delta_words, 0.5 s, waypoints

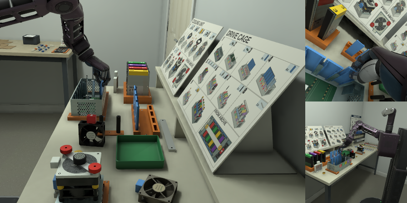R -187 332 1000, 3 100 0, 100 -3 -2, 0, tips 13 33 105, 20 45 106, 5 46 105, -8 35 48, -18 34 44. Base. Camera 458, 2 37 93, 100 -6 0

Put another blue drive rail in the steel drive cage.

R down 16 tipaway 0 open 5t500496500i500503500m500503500r500499501l500500500 B500500500
